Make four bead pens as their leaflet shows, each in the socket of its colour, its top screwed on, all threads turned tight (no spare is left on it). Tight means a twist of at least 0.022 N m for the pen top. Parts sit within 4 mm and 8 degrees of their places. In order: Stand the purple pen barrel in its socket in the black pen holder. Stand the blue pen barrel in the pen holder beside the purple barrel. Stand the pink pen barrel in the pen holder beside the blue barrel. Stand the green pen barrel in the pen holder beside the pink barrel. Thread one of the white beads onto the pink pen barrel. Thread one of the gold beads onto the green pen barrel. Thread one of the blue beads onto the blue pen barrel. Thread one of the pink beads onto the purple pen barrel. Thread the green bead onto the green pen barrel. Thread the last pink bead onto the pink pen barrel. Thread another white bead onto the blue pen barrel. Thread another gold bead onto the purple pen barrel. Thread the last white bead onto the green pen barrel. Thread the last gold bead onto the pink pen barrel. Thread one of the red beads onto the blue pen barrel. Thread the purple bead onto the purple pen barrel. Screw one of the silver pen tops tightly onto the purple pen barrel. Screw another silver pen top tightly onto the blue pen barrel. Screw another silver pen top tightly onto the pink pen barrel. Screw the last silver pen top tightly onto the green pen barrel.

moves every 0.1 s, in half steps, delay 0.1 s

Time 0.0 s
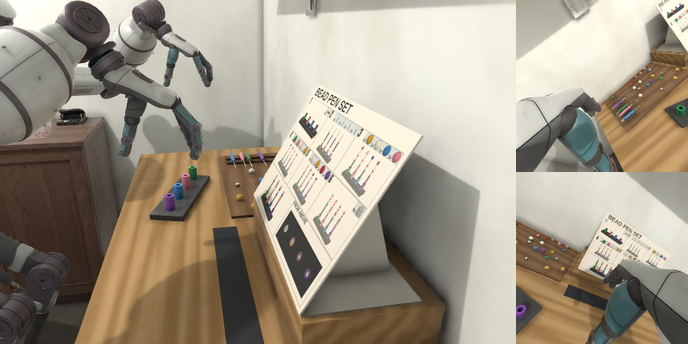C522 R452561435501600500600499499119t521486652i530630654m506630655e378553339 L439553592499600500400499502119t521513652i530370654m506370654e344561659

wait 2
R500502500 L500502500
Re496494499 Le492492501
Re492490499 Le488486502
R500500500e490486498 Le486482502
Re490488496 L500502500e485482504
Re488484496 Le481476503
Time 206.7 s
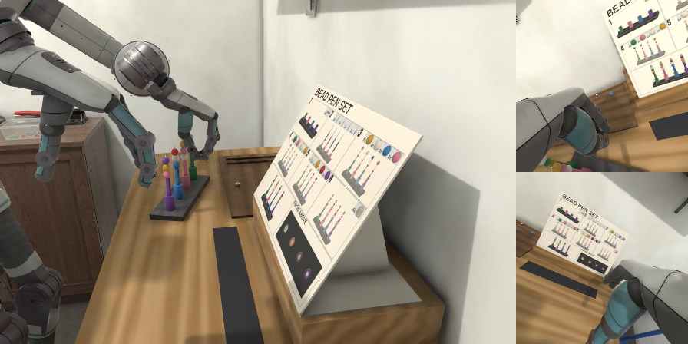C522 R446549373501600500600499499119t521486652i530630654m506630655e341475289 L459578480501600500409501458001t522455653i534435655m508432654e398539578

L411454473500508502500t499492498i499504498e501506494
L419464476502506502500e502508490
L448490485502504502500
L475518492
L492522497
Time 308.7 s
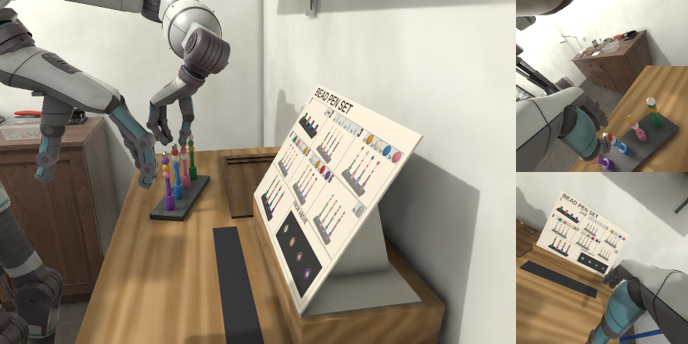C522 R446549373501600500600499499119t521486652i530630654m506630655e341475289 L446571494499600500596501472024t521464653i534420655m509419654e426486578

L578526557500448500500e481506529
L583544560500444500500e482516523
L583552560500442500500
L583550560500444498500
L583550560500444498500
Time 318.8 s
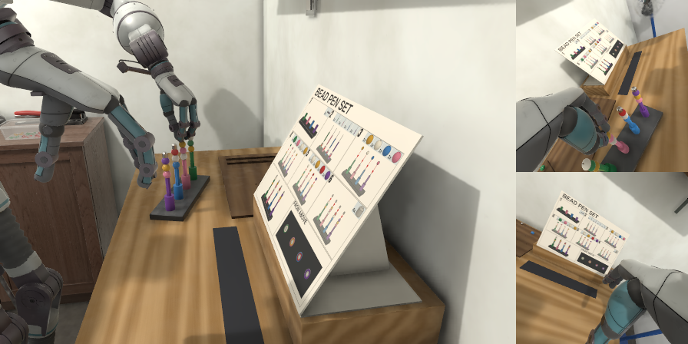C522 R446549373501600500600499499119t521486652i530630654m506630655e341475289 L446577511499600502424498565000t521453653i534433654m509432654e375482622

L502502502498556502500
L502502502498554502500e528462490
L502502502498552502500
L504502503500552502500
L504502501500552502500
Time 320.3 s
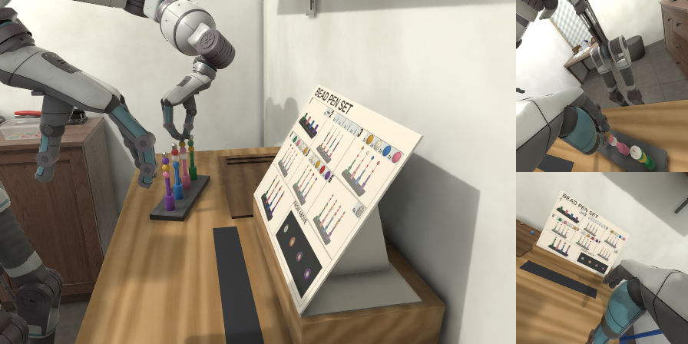C522 R446549373501600500600499499119t521486652i530630654m506630655e341475289 L447577511500600499582501557000t521453653i534432654m509432654e403483604

L503502496504590501500e566494434
L500504498504590501500e561488437
L500502498504592501500e559474437
L500502498502588500500
L503502496502578500500e538482454
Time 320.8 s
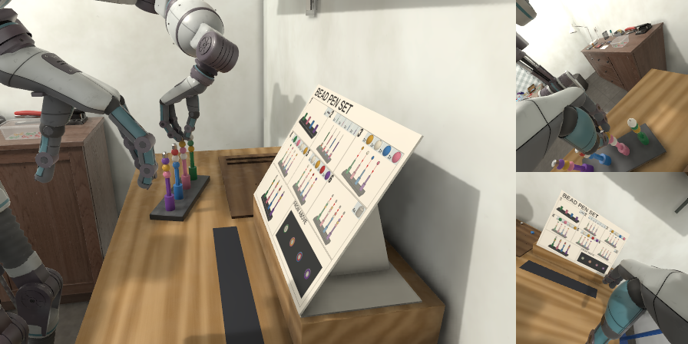C522 R446549373501600500600499499119t521486652i530630654m506630655e341475289 L447577511500600499596500473000t521453653i534432654m509432654e421479587

L500502498504560501500
L500502500504534501500
hold
hold
L500502500t501492497
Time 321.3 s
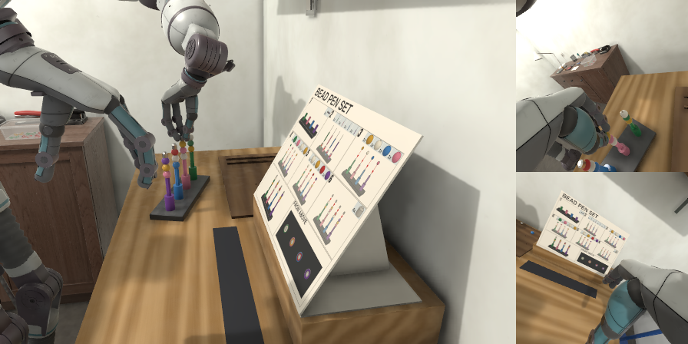C522 R446549373501600500600499499119t521486652i530630654m506630655e341475289 L447577511499600500585501447000t521453653i534432654m509432654e424478582

L500502498500498500500t500497499i499502499m500502499
L500502498500496500500t500501500i500499500m500499500
L500502498
L500502498500496500500i500499500m500499500
L500502498500492500500t500501500i500499500m500499500
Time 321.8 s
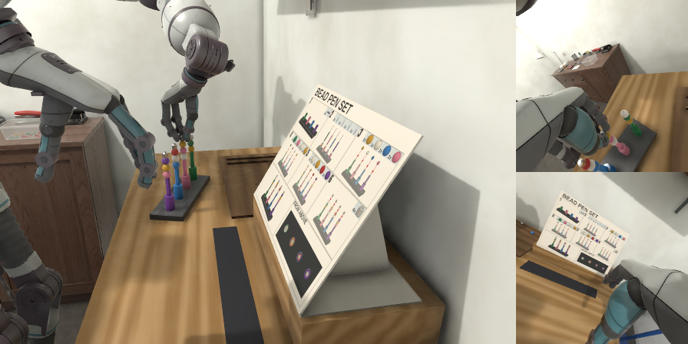C522 R446549373501600500600499499119t521486652i530630654m506630655e341475289 L447577510499600500586501449003t521455653i534431654m509431654e424478582

L500502500500466500500t500502500i500497500m500497500
L502502502500438500500t500507500i500493500m500492500e477508529
L501502504500414500500t501508500i500490500m500489500
L501500504500400500500t501506500i500493500m500493500e452510559
L499502506498396500500
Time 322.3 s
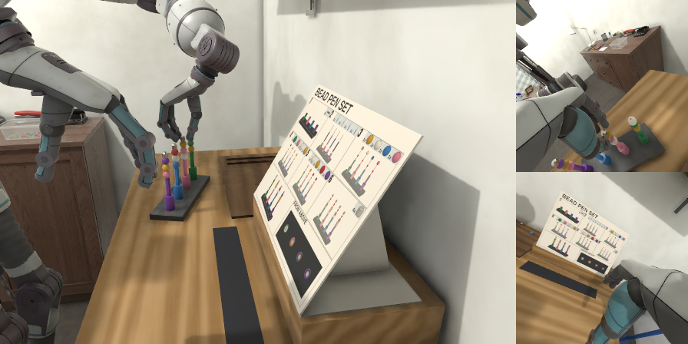C522 R446549373501600500600499499119t521486652i530630654m506630655e341475289 L448577510499600501600501505021t521462653i534421654m509421654e418481590

L499500504498394498500e431506574
L499500504498394498500i500501500m500501500
L497500504496394499500e417498573
L497502504496394499500
L497498504496396497500e412488569
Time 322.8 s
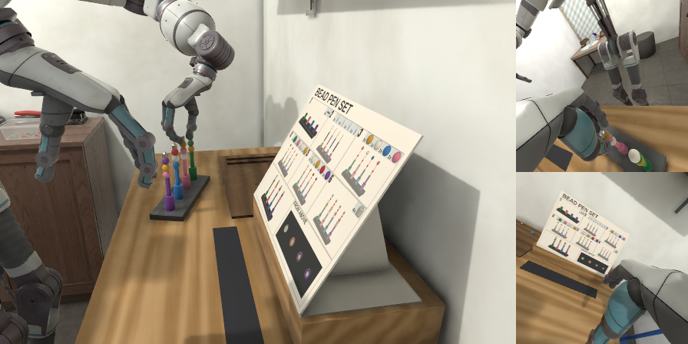C522 R446549373501600500600499499119t521486652i530630654m506630655e341475289 L448577511499600502554499584021t521463653i534422654m509421654e399481608

L496500501496404497500
L496500501496412497500
L498498500496422497500e442482535
L498498500498434498500
L498498500498442498500
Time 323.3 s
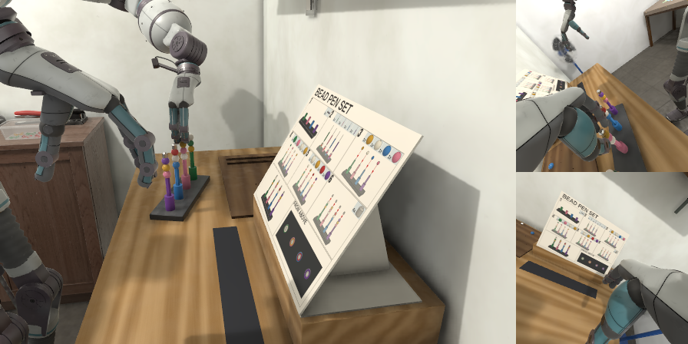C522 R446549373501600500600499499119t521486652i530630654m506630655e341475289 L447577512498600501482498598021t521463653i534422654m509421654e383477619

L496502499498446498500
L496500499498446498500e461520518
L496498497498446498500e459540516
L496500499500446498500
L498500500500444498500
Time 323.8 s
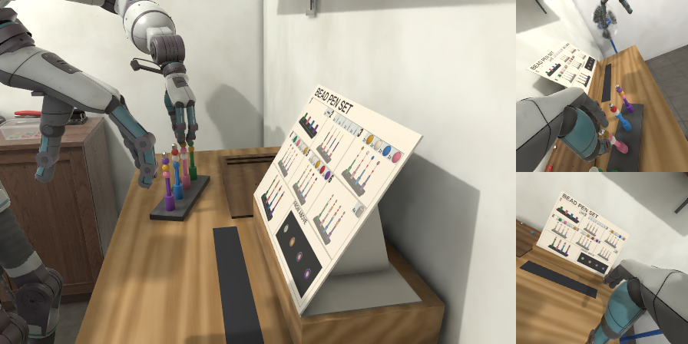C522 R446549373501600500600499499119t521486652i530630654m506630655e341475289 L446578511498600501438498578021t521463653i534422654m509421654e375482622

L500498498501440496500
L498500498501434496500
L501500496501430496500
L501500496500420498500
L501500496500408498500
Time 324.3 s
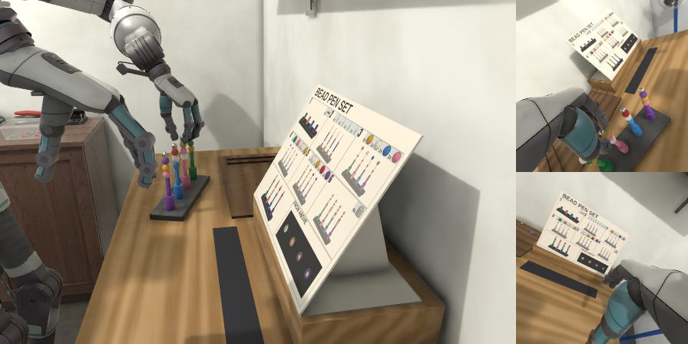C522 R446549373501600500600499499119t521486652i530630654m506630655e341475289 L446578511498600500404498528021t521463653i534422654m509421654e375491621

L499500496502400498500e565562450
L501500496504396499500
L501500494504402499500e587556427
L501502494504414499500
L501498496506442499500e557532449
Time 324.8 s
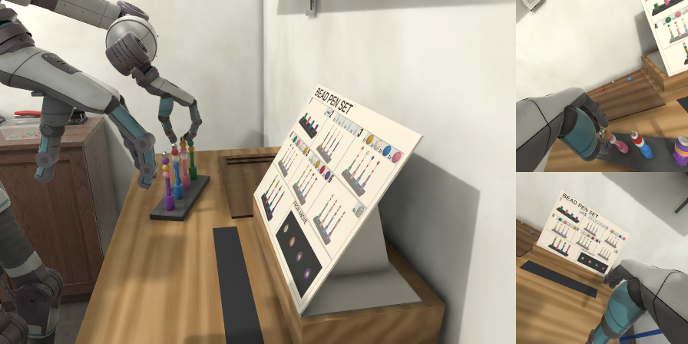C522 R446549373501600500600499499119t521486652i530630654m506630655e341475289 L446578510499600498417498445021t521463653i534422654m509421654e392506606

hold
L500498500504494501500
hold
Li500499500
Lt500496500i500503500m500504500
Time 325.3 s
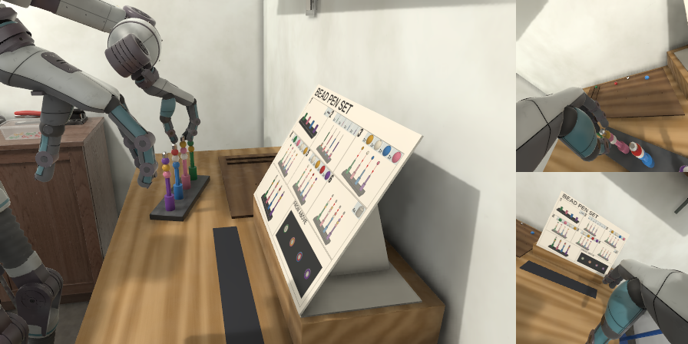C522 R446549373501600500600499499119t521486652i530630654m506630655e341475289 L446578510499600500423499436021t521463653i534422654m509421654e396508603

L500500500500502500500
L500500500500504500500t500496500i500504500m500505500
Lt500496500i500504500m500504500
L500500500500504500500t500496500i500504500m500504500
L500500500500504500500t500496500i500504500m500505500
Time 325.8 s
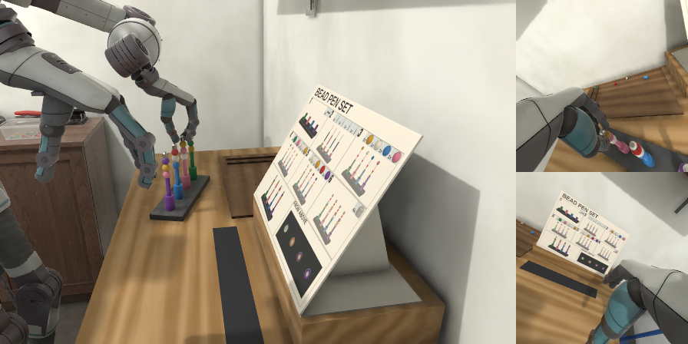C522 R446549373501600500600499499119t521486652i530630654m506630655e341475289 L446578510499600500422499438009t522457653i534427654m509428654e395507603

L500500500500524500500t500496500i500504500m500505500
L500500502500554500500t500496500i500504500m500505500
L499500504498580500500t500499500i499500500m501500500e437444565
L497500506498596500500t500495498i499501499m500501498
L497500504498602500500t500491497i499503499m500503498
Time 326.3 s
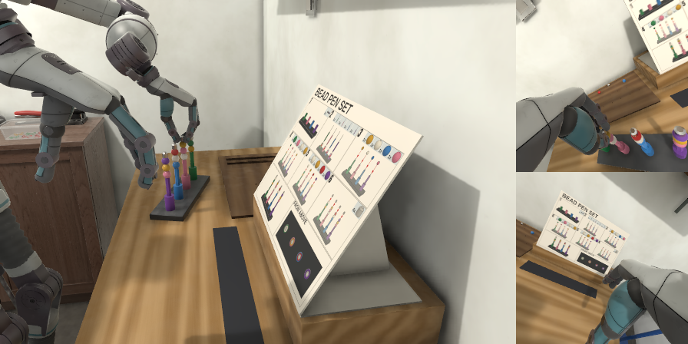C522 R446549373501600500600499499119t521486652i530630654m506630655e341475289 L446578510499600502401499485004t522455653i534429654m509432654e385498614

L499500504496600501500t500489496i499505498m499505497e428436553
L501498504496590501500t500491497m500505498
L502498502496580501500t501491497i499506498
L502500502496572501500
L504498503496566501500e497462508
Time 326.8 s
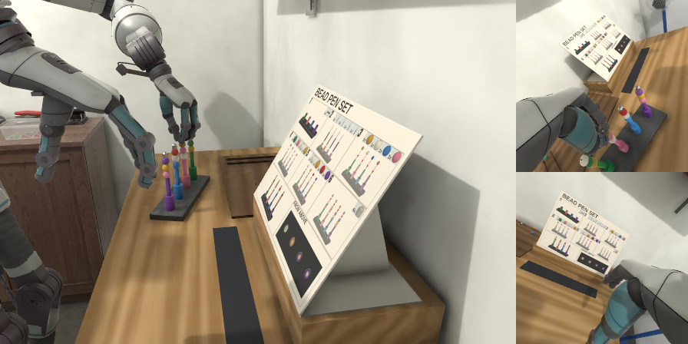C522 R446549373501600500600499499119t521486652i530630654m506630655e341475289 L446578511499600502419498559000t522452652i534430654m509433653e374486622

L504498503496558501500
L504498501496554501500
L502500500498552502500e528466492
L504500501498552502500
L504500501500552502500
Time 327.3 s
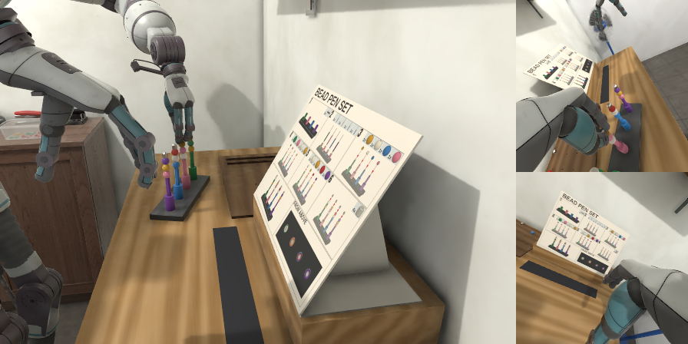C522 R446549373501600500600499499119t521486652i530630654m506630655e341475289 L446578511500600501457499590000t522452652i534430654m509433653e379477621

L502500500500554502500e533490483
L502498500500554502500
L504498499500560502500
L502500498500572502500e552512468
L502500498500582502500
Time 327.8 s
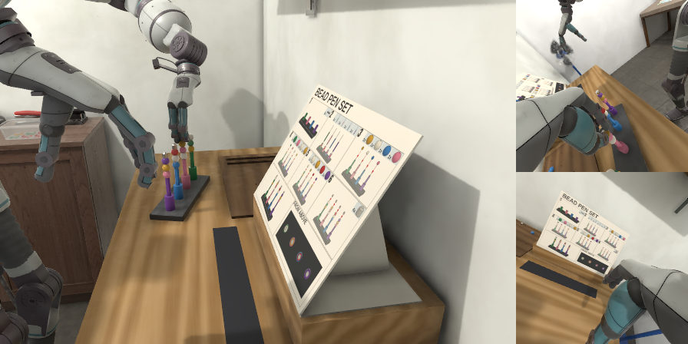C522 R446549373501600500600499499119t521486652i530630654m506630655e341475289 L447578512500600500510500599000t522452652i534430654m509433653e388478616

L505500497500592502500e576512448
L503502496502600502500
L503500494502606502500e591506428
L503500494504606503500
L503498496504606503500e584494423
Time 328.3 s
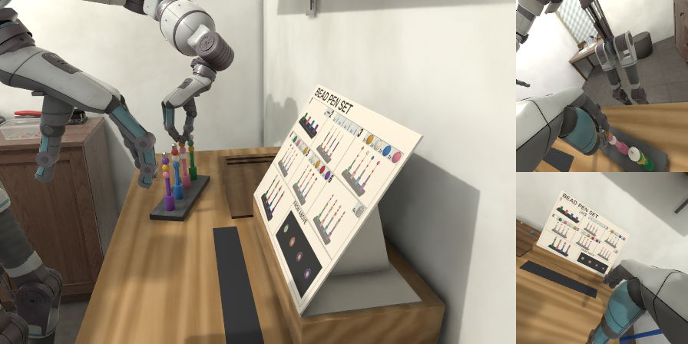C522 R446549373500600500600499499119t521486652i530630654m506630655e341475289 L447578511500600499584501555000t522452652i534430654m509433653e407481601

L501498496504606501500
L501498496504606501500e567488426
L501500496504604501500
L501498496504594501500e546482441
L496500497504580501500
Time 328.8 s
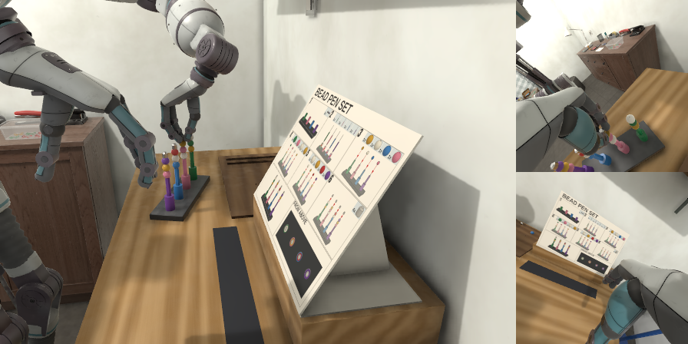C522 R446549373500600500600500499119t521486652i530630654m506630655e341475289 L447578510499600499594501467000t522452652i534430654m509433653e422478585

L500498498502548500500
L498500500502518500500
L500500500
Lt500495499i498505499m500501500
hold
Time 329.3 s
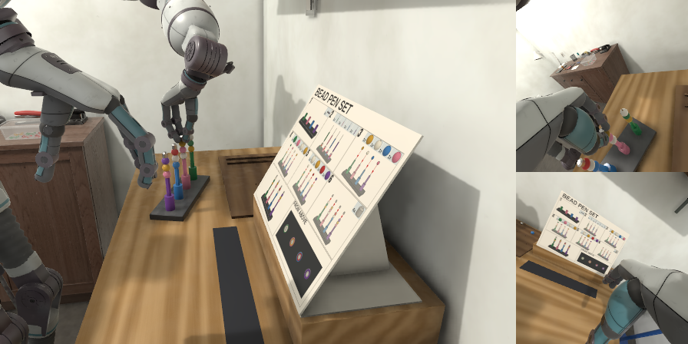C522 R446549373501600500600499499119t521486652i530630654m506630655e341475289 L447578510499600500585501447001t522453652i534430655m509433654e425477581

Li499505498
Li499504498m500502499
Lt500498500i500501500m500501500
L500500500500498500500t500501500i500499501m500499500
hold
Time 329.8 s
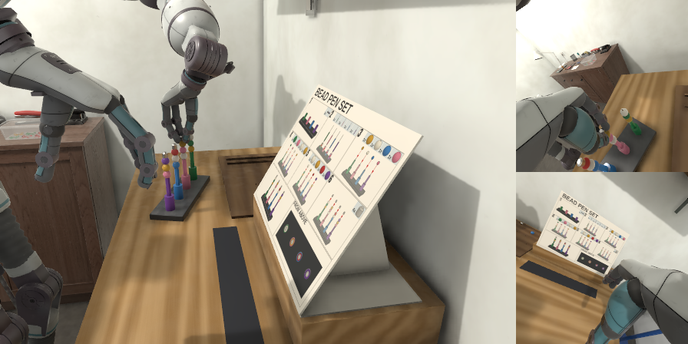C522 R446549373501600500600499499119t521486652i530630654m506630655e341475289 L447578510499600500585501448003t522454653i534429655m509432654e425477581

L500500500500496500500i499499500m500499500
Lt500501500m500499500
L500500500500494500500t500503500i500497499m500497500
L500500502500470500500t500507500i500494499m500490500e492502513
L502500502500440500500t500508500i500492499m500487500
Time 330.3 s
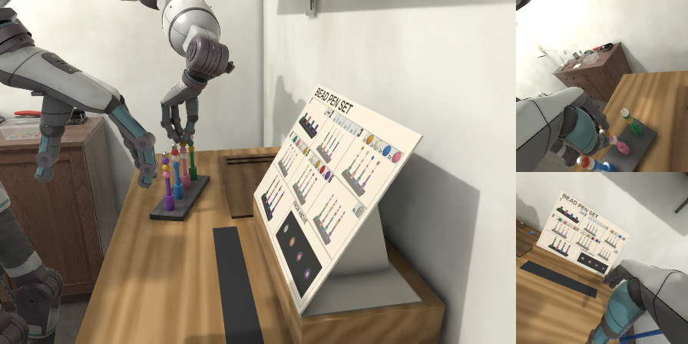C522 R446549373501600500600499499119t521486652i530630654m506630655e341475289 L447578510499600500590501457011t521457653i534425655m509428654e424478582

L501500504500416500500t500505500i500495500m500493500e467510543
L501500504500402500500i500499500
L499500504498396500500e442510568
L497502506498394500500
L499498504498394500500e425502577
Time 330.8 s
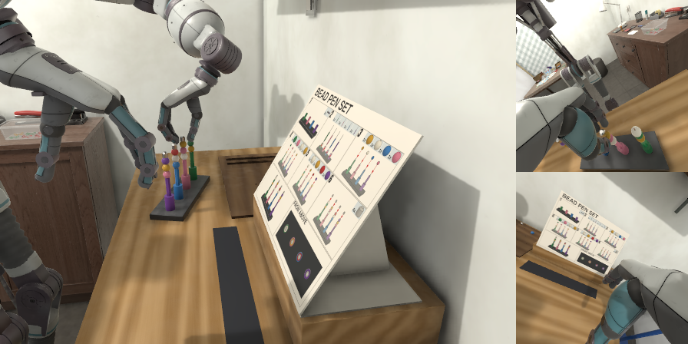C522 R446549373501600500600499499119t521486652i530630654m506630655e341475289 L447578511499600501592500540021t522462653i534421654m509421654e412481597

L499496504498396500500
L497500504498396498500e413494573
L495502503496396497500
L496498501496402497500e417486561
L496498501496410497500
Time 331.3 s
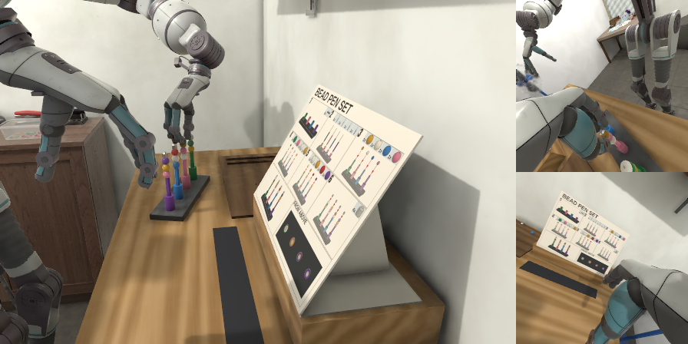C522 R446549373501600500600499499119t521486652i530630654m506630655e341475289 L447578511498600502523498597021t522462653i534421654m509421654e392479613

L498498500496420497500
L498498500496434497500e453482527
L496500499498444498500
L496500497498448498500
L494502499498448498500e469510515
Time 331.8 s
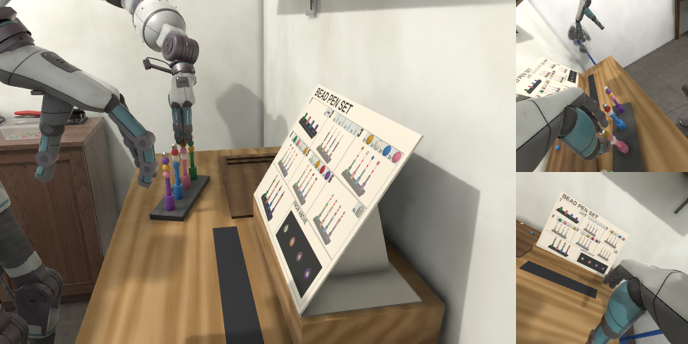C522 R446549373501600500600499499119t521486652i530630654m506630655e341475289 L447578511498600501464499593021t522462653i534421654m509421654e381475620

L496500499500448498500
L498498500500450498500
L498498498498450498500
L498500498500446498500
L498500498500440498500
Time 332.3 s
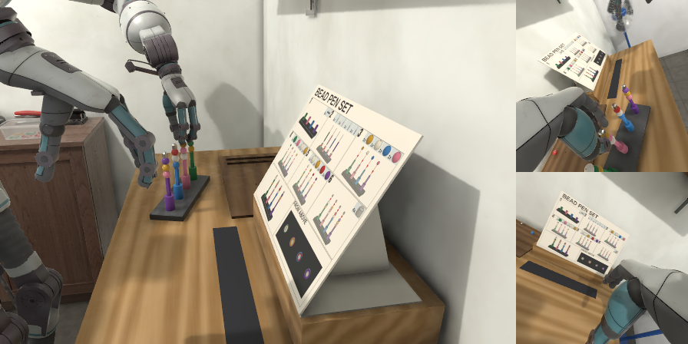C522 R446549373501600500600499499119t521486652i530630654m506630655e341475289 L446578511498600500426498567021t522462653i534421654m509421654e375481622

L498498498500434498500
L498500498500426498500e517538485
L501500496503414496500
L501500496503404496500e562554457
L499502496502398498500
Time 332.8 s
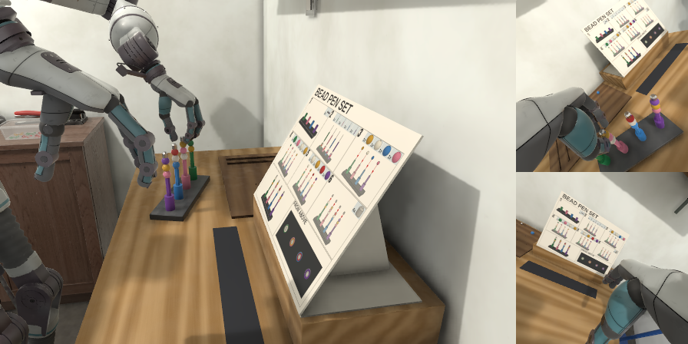C522 R446549373501600500600499499119t521486652i530630654m506630655e341475289 L446578511498600499400498502021t522462653i534421654m509421654e381492617

L501500494504398499500e589562429
L501498494504406499500
L501498496504426499500
L498502498506460501500
L498500500506486501500
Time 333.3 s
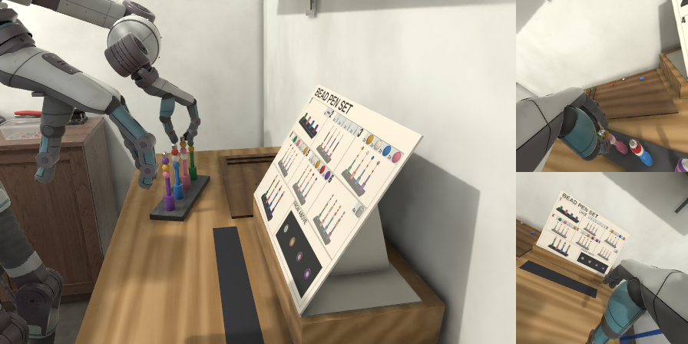C522 R446549372500600500600500499119t521486652i530630654m506630655e341475289 L446578510500600499423499436021t522462653i534421654m509421654e396505604

hold
hold
L500502500500502500500t500498500i500502500m500501500
Lt500495500i500504500m500504500
L500500500500502500500i500504500
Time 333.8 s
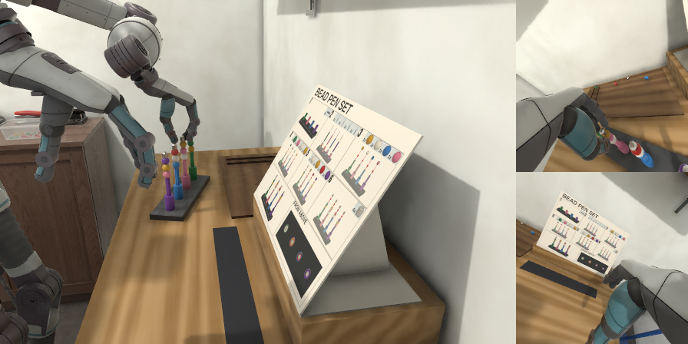C522 R446549373501600500600499499119t521486652i530630654m506630655e341475289 L446578510500600500423500436017t522460653i534423654m509422654e397505603

L500498500500504500500t500496500i500504500m500504500
Lt500496500i500504500m500504500
L500500500500508500500t500496500i500504500m500504500
L500502500500534502500t500496500i500505500m500504500e482472525
L500500502500564502500t500496500i500505500m500504500
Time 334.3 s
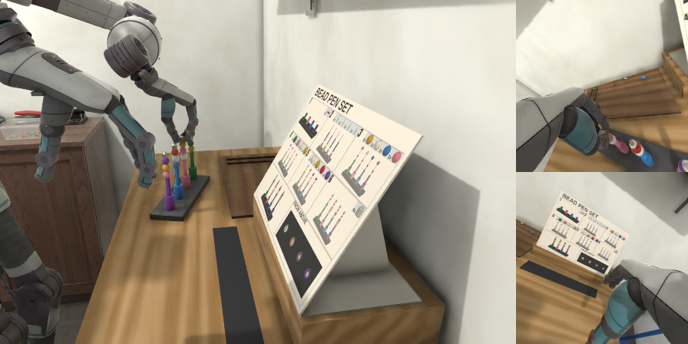C522 R446549373501600500600499499119t521486652i530630654m506630655e341475289 L446578510499600500416499445005t522455653i534429655m509429654e395503605

L499500504500586500500t500501500i500499500m500504500
L497500506498598500500m500505500e418438568
L497500506496600499500t500495498i499503499m500501499
L501498504496598499500t500489497i499507498m500501498
L502500502496588501500t501486496i499509498m499502498
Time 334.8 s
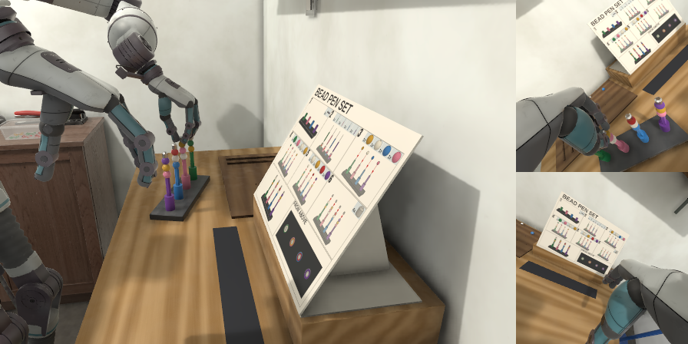C522 R446549373501600500600499499119t521486652i530630654m506630655e341475289 L446578511499600502403498526003t521454653i534430655m509432654e378489619

L504498503496576501500e472454522
L502498502496570501500t502490497m500504498
L502498502496562501500t502490497m500503499
L504498503496554501500
L504500503498550502500e521466493
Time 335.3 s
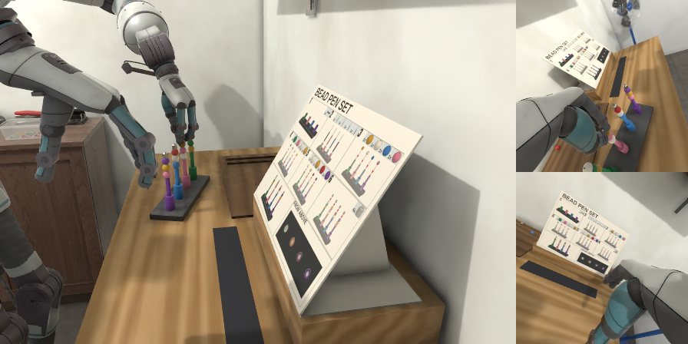C522 R446549373501600500600499499119t521486652i530630654m506630655e341475289 L446578511499600501435499576000t521451653i535431655m509432653e376479622

L504500501498550502500e533460487
L504500501500550502500
L504498501500550502500
L502500500500550502500e522512487
L502500500500552502500
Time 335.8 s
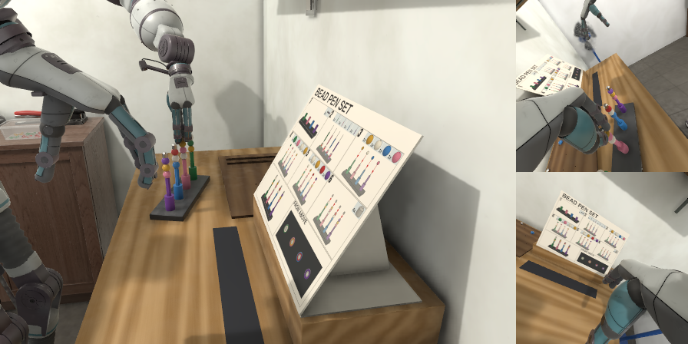C522 R446549373501600500600499499119t521486652i530630654m506630655e341475289 L447578511500600500475499597000t521451653i535431655m509432653e383474619

L500500500500558502500
L502498498500570502500
L503500496500580502500
L505502497500592502500e573516449
L505502497502600502500
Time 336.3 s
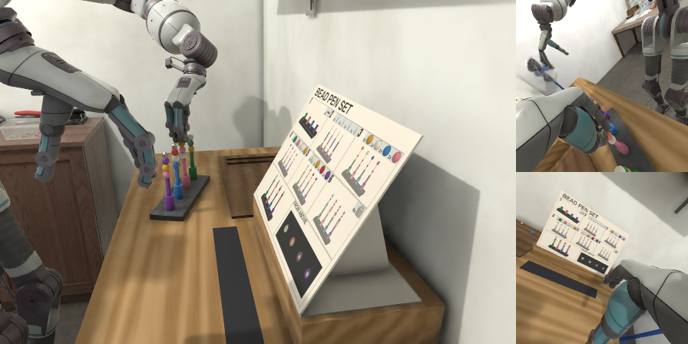C522 R446549373501600500600499499119t521486652i530630654m506630655e341475289 L447578511500600499540501592000t521451652i535431655m509432653e394480612

L505500495502604502500e591506430
L503500494502604502500
L503498496504606501500e582496422
L501498496504606501500
L501498496504606501500e569486424
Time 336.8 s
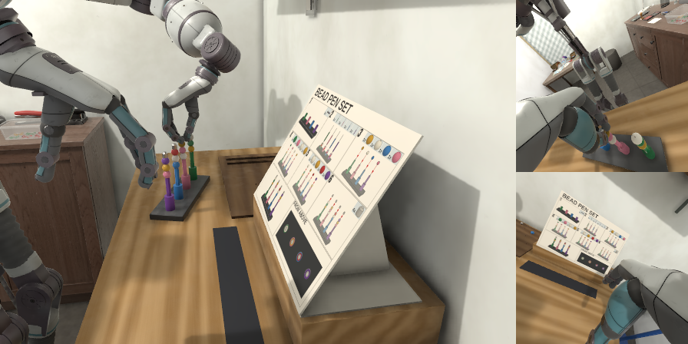C522 R446548373501600500600499499119t521486652i530630654m506630655e341475289 L448578511500600498598500521000t521451652i535431655m509432653e414480594

L498504498504604501500
L501500496504596499500e548482441
L498498498504582499500
L500498498504552499500
hold
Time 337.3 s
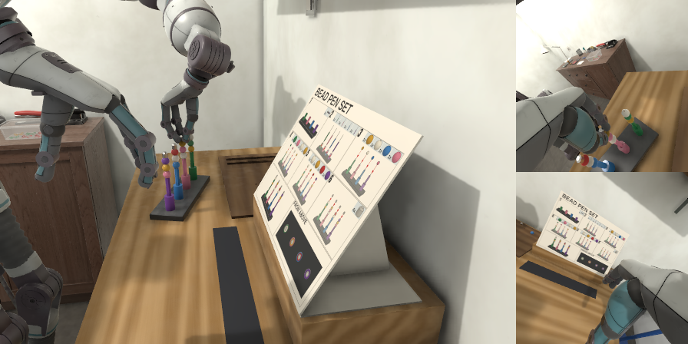C522 R446549372501600500600499499119t521486652i530630654m506630655e341475289 L447578510499600499586500449000t521451652i535431655m509432653e424477582

L500500500502504500500
hold
hold
hold
L500500500500498500500t502495498i498503498m500500499
L500500500500496500500t501504500i500496500m500494501
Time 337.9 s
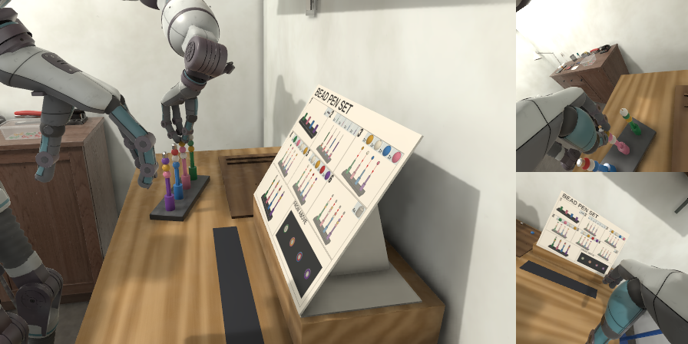C522 R446549373501600500600499499119t521486652i530630654m506630655e341475289 L447578510499600500585501447000t521451652i535431655m509432653e425477581

L500500500500496500500t501511501i501490501m501490501
L502500500500496500500t500512501i500492500m501490501
L502500500500492500500t500508501i499494499m500492501
L500500500500466500500t500503500i499499499m500497500e491502515
L500500502500438500500m499500500
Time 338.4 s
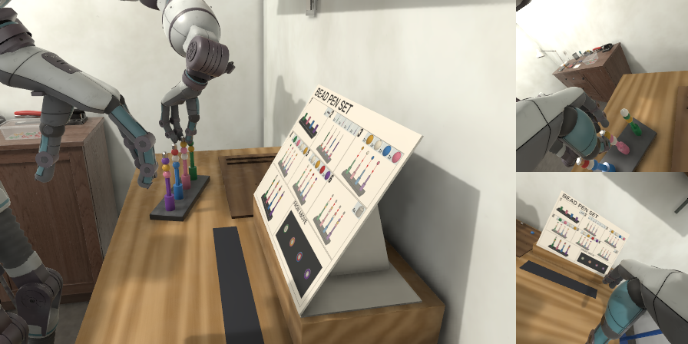C522 R446549373501600500600499499119t521486652i530630654m506630655e341475289 L447578510499600500588501453022t521463653i534421655m509420655e424478582

L499500504500414500500m500501500e464512547
L501500506500402500500
L501500504498396500500e440508567
L497502504498394500500
L499498504498394498500e423502576
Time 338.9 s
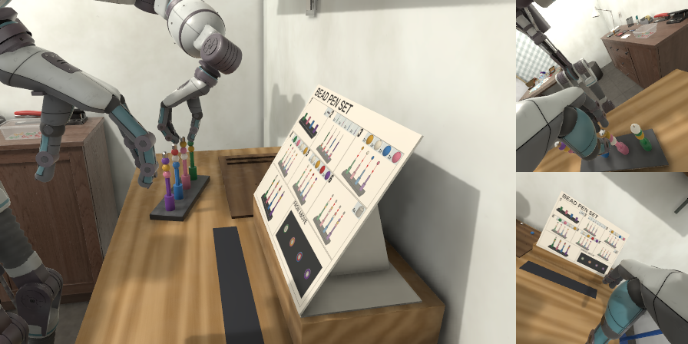C522 R446549373501600500600499499119t521486652i530630654m506630655e341475289 L448578511499600501595500533021t521463653i534421654m509421655e412481597

L497500504498394500500
L497500504496396499500e413494573
L495500503496396497500
L498496502496404497500
L496498501496412497500e429482547
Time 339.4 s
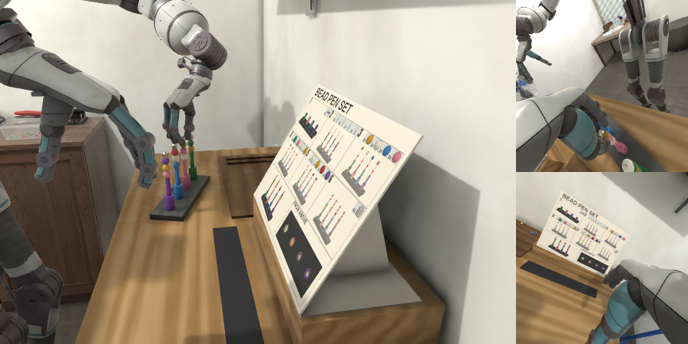C522 R446549373501600500600499499119t521486652i530630654m506630655e341475289 L447578511499600502529499596021t521463653i534421654m509421655e391479614

L496500501498422498500
L498498500498434498500
L496500497498444498500
L496500497498448498500
L496500499498448498500
